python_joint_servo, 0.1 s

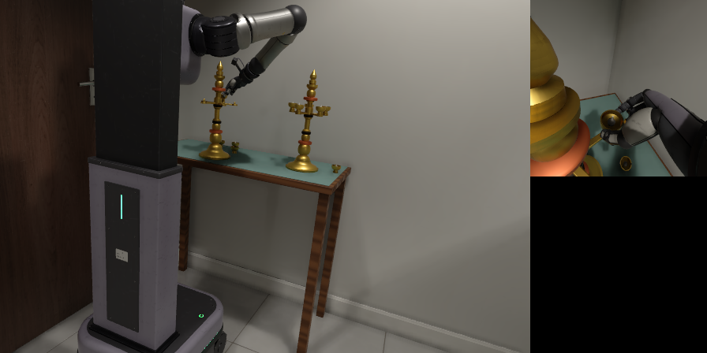R joints 117 33 45 102 -11 -20 -23, 472 42 1021, -37 46 -81, 77 64 1, 20, tips 14 17 104, 13 60 105, 5 37 53, -8 36 47. Torso joints 837. Base. Camera -908 -721 1089, 90 35 -25, 38 -92 10
arm.servo_j([2.040, 0.579, 0.780, 1.777, -0.194, -0.356, -0.410])
arm.gripper.move(0.020)
arm.move_thumb(0.014, 0.017, 0.104)
arm.move_index(0.013, 0.060, 0.105)
arm.move_middle(0.005, 0.037, 0.053)
arm.move_ring(-0.008, 0.036, 0.047)
torso.move(0.837)
base.move(0.000, 0.000, 0.000)

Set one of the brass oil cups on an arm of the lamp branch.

arm.servo_j([2.023, 0.579, 0.783, 1.771, -0.197, -0.349, -0.419])
arm.gripper.move(0.004)
arm.move_thumb(0.014, 0.034, 0.100)
arm.move_index(0.015, 0.043, 0.101)
arm.move_middle(0.005, 0.037, 0.052)
